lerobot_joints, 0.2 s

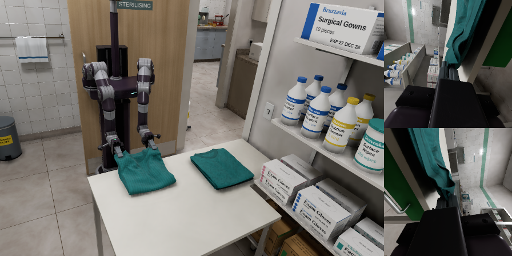R joints -6 69 51 60 6 -83 -90, 583 -157 872, 99 0 -13, 13 0 99, 9. L joints -24 66 61 45 24 -75 -94, 578 59 872, 99 0 -13, -13 1 -99, 6. Torso joints 802. Base. Camera 1854 -492 1815, -74 47 -48, 48 87 10
{"right_j1.pos": -6.0, "right_j2.pos": 68.8, "right_j3.pos": 51.5, "right_j4.pos": 59.8, "right_j5.pos": 5.9, "right_j6.pos": -82.6, "right_j7.pos": -90.0, "right_grip.pos": 9, "left_j1.pos": -23.6, "left_j2.pos": 65.8, "left_j3.pos": 61.4, "left_j4.pos": 44.8, "left_j5.pos": 24.0, "left_j6.pos": -75.1, "left_j7.pos": -93.5, "left_grip.pos": 7, "t1.pos": 802.3, "forward.pos": 0.0, "left.pos": 0.0, "turn_left.pos": 0.0}

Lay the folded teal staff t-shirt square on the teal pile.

{"right_j1.pos": -6.0, "right_j2.pos": 60.8, "right_j3.pos": 52.7, "right_j4.pos": 65.6, "right_j5.pos": 6.4, "right_j6.pos": -79.6, "right_j7.pos": -89.9, "right_grip.pos": 7, "left_j1.pos": -22.8, "left_j2.pos": 57.2, "left_j3.pos": 63.3, "left_j4.pos": 50.4, "left_j5.pos": 23.5, "left_j6.pos": -71.9, "left_j7.pos": -94.1, "left_grip.pos": 6, "t1.pos": 802.2, "forward.pos": -0.1, "left.pos": 0.0, "turn_left.pos": 0.0}
